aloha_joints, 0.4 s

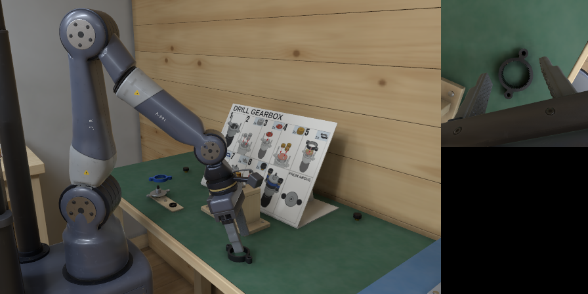R joints 41 10 119 -5 33 -166, 314 -233 49, 20 -24 -95, -77 -64 0, 65. Torso joints 378. Base. Camera -193 -830 492, 58 77 -28, 80 -60 -1
[0.708, 0.179, 2.075, -0.095, 0.582, -2.896, 0.59, 0.378, 0.000, 0.000, 0.000]

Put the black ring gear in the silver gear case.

[0.706, 0.196, 2.083, -0.102, 0.558, -2.887, 0.59, 0.378, 0.000, 0.000, 0.000]
